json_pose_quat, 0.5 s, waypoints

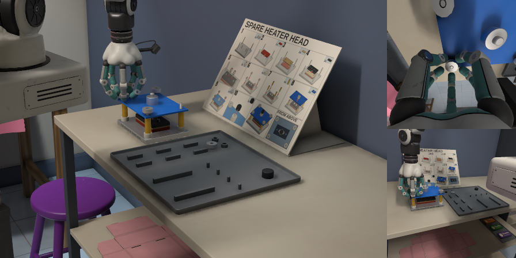R 522 283 94, 0 0 -100, -95 -32 0, 35, tips 0 -26 147, 25 -8 146, 15 20 147, -15 21 147, -24 -7 146. Base. Camera -484 -1125 645, 63 69 -36, 74 -67 1
{"arm": {"position": [0.522, 0.283, 0.094], "rotation": [0.002, -0.811, 0.585, 0.000], "gripper": 0.035, "thumb": [0.000, -0.026, 0.147], "index": [0.025, -0.008, 0.146], "middle": [0.015, 0.020, 0.147], "ring": [-0.015, 0.021, 0.147], "little": [-0.024, -0.007, 0.146]}, "base": [0.000, 0.000, 0.000]}

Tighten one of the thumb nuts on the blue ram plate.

{"arm": {"rotation": [0.001, -0.791, 0.611, 0.000], "gripper": 0.025, "thumb": [0.000, -0.019, 0.147], "index": [0.018, -0.006, 0.146], "middle": [0.012, 0.016, 0.147], "ring": [-0.011, 0.015, 0.147], "little": [-0.019, -0.006, 0.146]}}
